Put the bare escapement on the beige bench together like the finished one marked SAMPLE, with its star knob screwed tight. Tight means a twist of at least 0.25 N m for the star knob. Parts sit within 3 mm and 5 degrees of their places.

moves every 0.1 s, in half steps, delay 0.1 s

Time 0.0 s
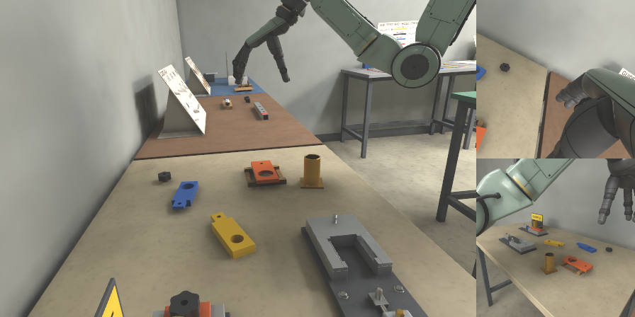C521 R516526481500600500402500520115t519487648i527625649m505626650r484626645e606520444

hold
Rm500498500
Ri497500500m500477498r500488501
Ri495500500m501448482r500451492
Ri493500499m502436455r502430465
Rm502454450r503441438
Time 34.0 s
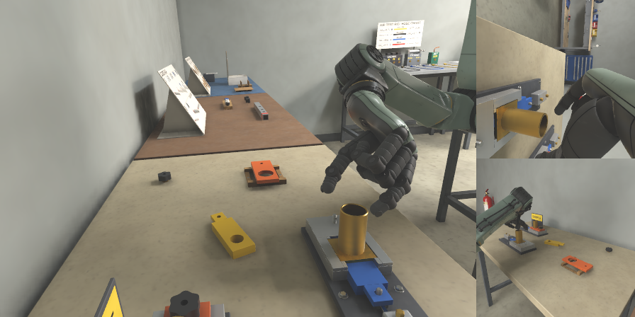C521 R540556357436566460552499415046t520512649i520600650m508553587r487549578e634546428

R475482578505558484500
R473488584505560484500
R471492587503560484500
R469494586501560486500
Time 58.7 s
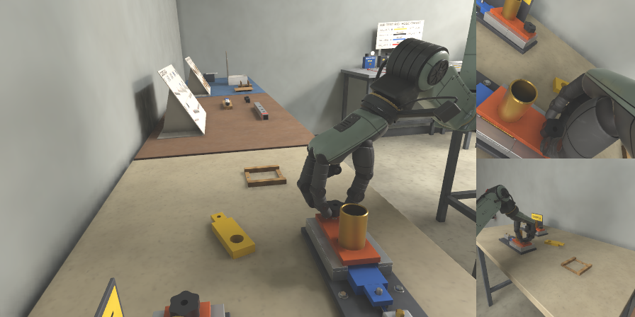C521 R540570371497600498400497492027t520533649i532578650m507580649r487552567e635546428

hold
R496500499503500500500t504529490i496484495m500487495
R493498499504500501500t501510498i499495499m500495499
R492498501t500501500i501500500m500501500
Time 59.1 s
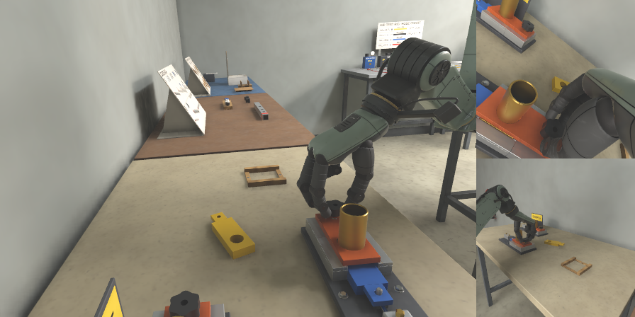C521 R539570371497600499400497492028t520532649i531578650m507579649r487552567e634546427

R492498501t500501500i501501500
R490500500t500502499i500502500m500502500
R487500497t500502499i500502500m500502500
R480500484t500502499i500504500m500504500
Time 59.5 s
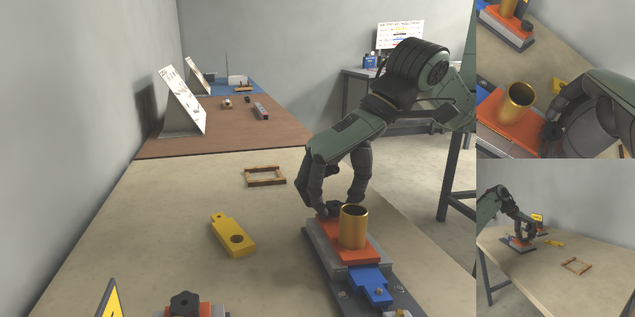C521 R538570371497600500400497492035t520526650i532579650m507581649r487552567e633546427

R471500469t500500499i500506500m500507500r500498503
R463502470t501501499i499508500m500509501r500497507
R457502483t501507498m501506500r500497508
R458500502t499510498m501502500r500499507
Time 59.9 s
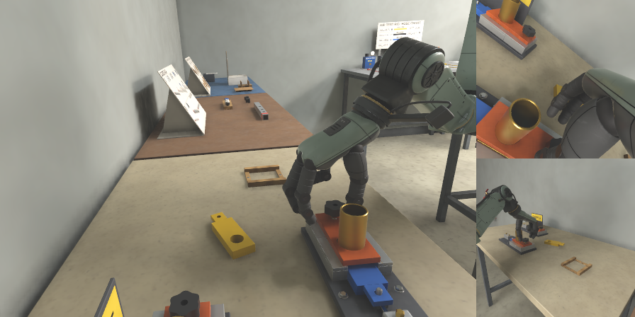C521 R533570366497600500400497492054t522515649i532587650m507589650r487549572e628545423

R464500519t496512499m501499500r500500505
R477500535t492511499
R492500545t490506499r500500502
R513502541t489499500
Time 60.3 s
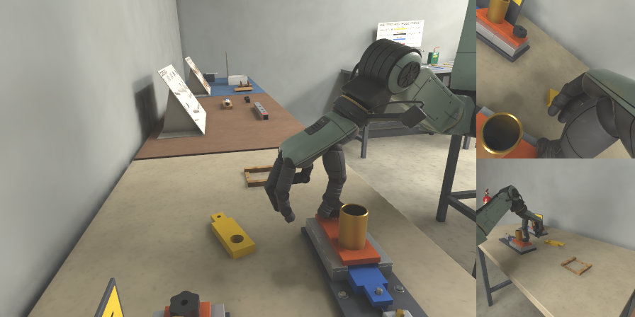C521 R526570370497600499400497493038t525532647i531589650m508589650r487549579e624545421

R529504531t491493501
R537504515t495490502
R540504499t499488502
R534502481t502488502
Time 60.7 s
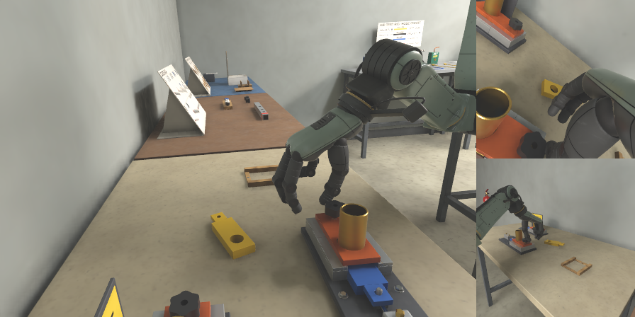C521 R531570375497600499400496492039t512531647i531589650m508589650r487549579e630546425

R524502468t505490501
R507502459t509494501
R491502460t511499501
R475500467t511504501
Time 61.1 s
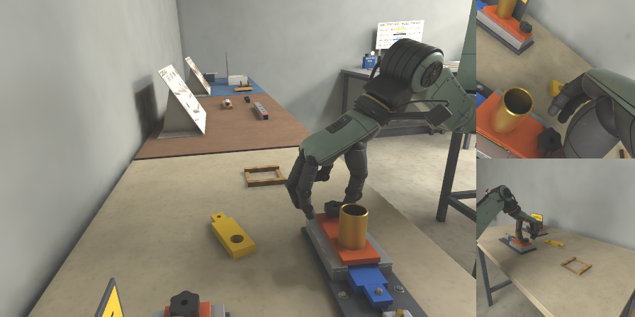C521 R535570369497600500400497492056t514514648i531589650m508589650r487549579e631546425

R464500481t508509500
R460500501t504512500
R464500519t500513499
R476498532t495512499
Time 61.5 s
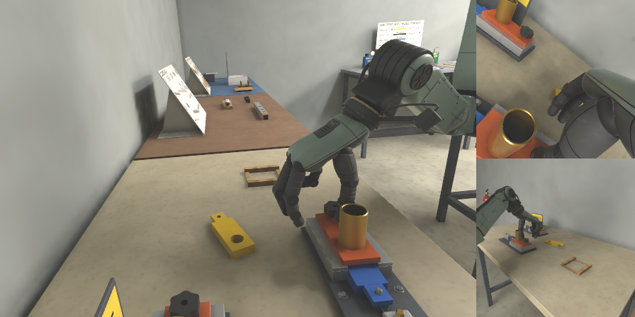C521 R528570366497600500400497492051t528519649i531589650m508589650r487549579e625545421

R493500541t492508499
R511500540t490502500
R528502533t488496501
R537504517t490490501
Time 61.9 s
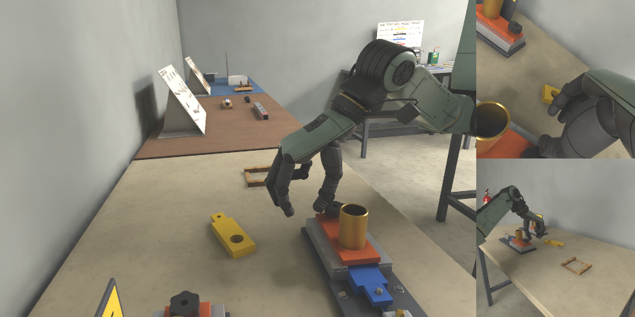C521 R527570374496600499400496493033t524536647i531589650m508589650r487549579e626545423

R541506500t493486502
R536504481t499484502
R526502465t503486502
R508502458t508490502
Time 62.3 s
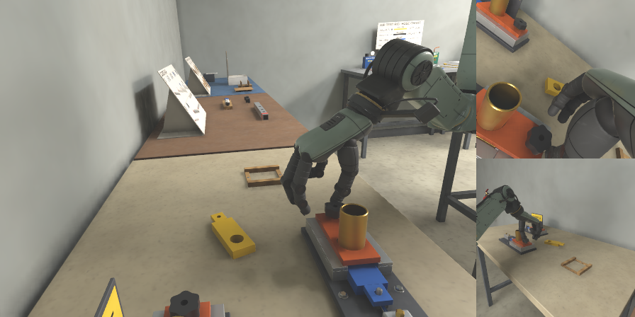C521 R535570373496600500400496492047t509523648i531589650m508589650r487549579e632546426

R491502460t510497501
R474502469t510503501
R463500483t509508500
R460500501t505512500
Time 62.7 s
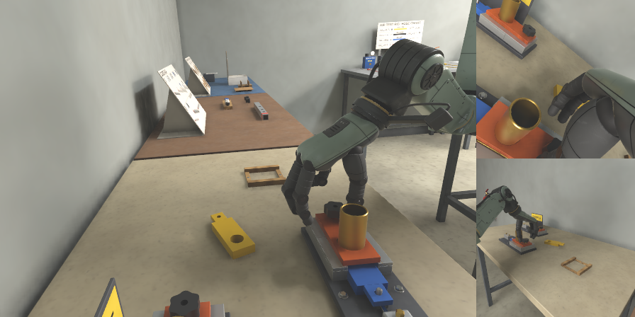C521 R532570366497600500400497492059t520511649i531589650m508589650r487549579e628545423

R465500518t501515499
R476500532t495514499
R492500542t493509499
R510500542t490503499
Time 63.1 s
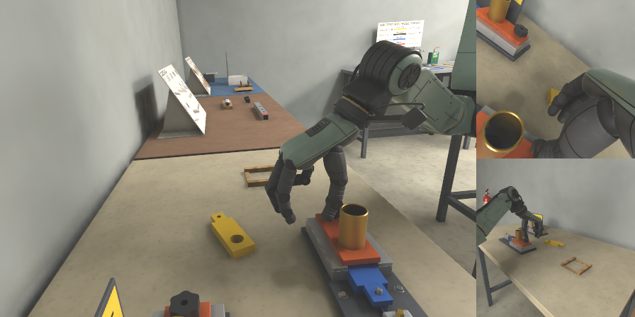C521 R526570369497600499400497493041t530529648i531589650m508589650r487549579e625545421

R528502533t488496500
R539504516t489491501
R542504498t492486502
R536504481t498484502
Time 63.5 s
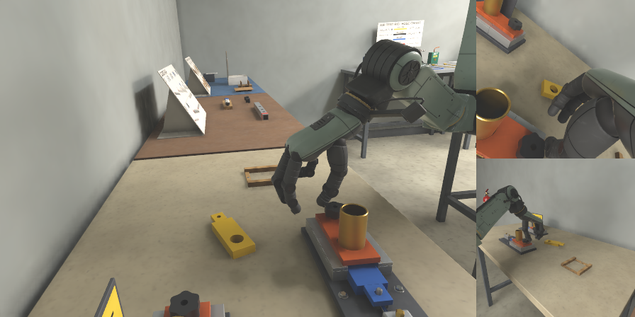C521 R531570375496600499400496493034t514535646i531589650m508589650r487549579e630545425

R528504469t504485502
R516502474t508490502
Rt511496502
Rt509500501
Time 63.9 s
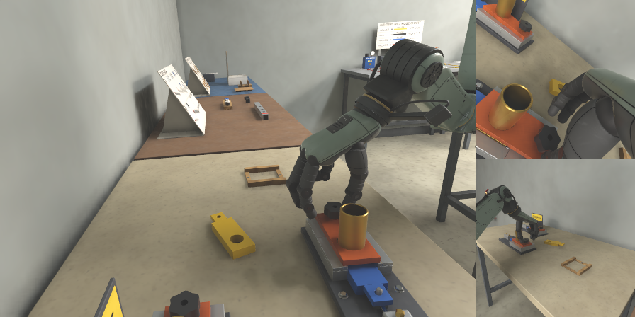C521 R536570371496600500400496492053t515517649i531589650m508589650r487549579e632546426

Rt506503500
R498500499t504505500
R493502484t503506500
R487502469t502507500
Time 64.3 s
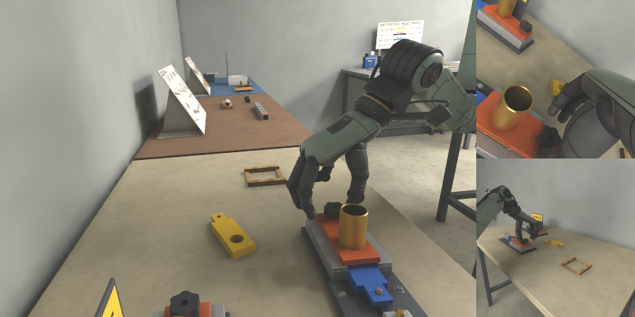C521 R536570370497600500400497492053t521516649i531589650m508589650r487549579e632546426

R474502471t502509499
R461500484t500510499
R459500503t499511499
R465500521t496510499
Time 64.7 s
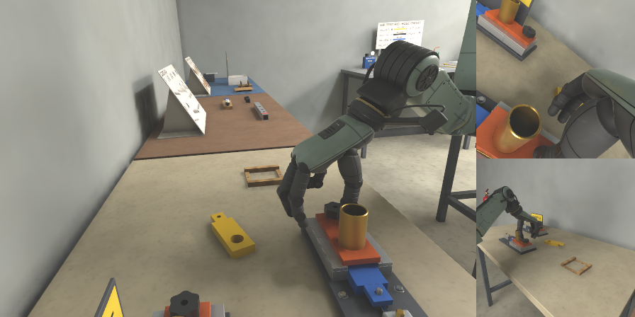C521 R530571365497600500400497492049t525521649i531589650m508589650r487549579e626545422

R478500534t494507499
R493500541t491503499
R511502540t491498500
R528502533t492493501
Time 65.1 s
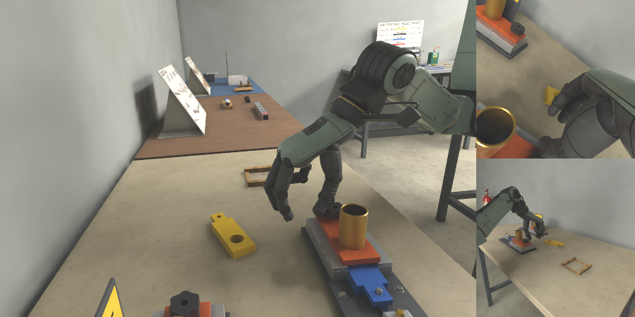C521 R526570372497600499400497492035t522535647i531589650m508589650r487549579e625545422

R537504517t495489501
R541504500t498486502
R536504481t502485502
R525502466t506487502
